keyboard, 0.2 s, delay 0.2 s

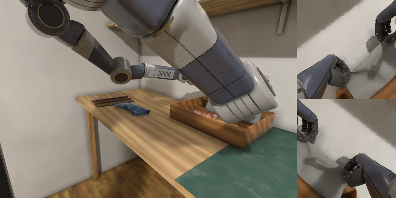R 477 199 690, 36 83 43, 54 -56 63, 1, tips 16 41 122, 21 57 124, 4 58 125, -13 54 122, -27 57 109. L 365 199 848, 52 83 20, -77 56 -31, 0, tips 16 -42 122, 21 -57 125, 4 -56 124, -13 -53 121, -28 -55 109. Base. Camera 1070, 0 27 96, 100 -1 0

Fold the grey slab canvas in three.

R> a12 f4 s9 x1 L> a12 f4 s8 j1
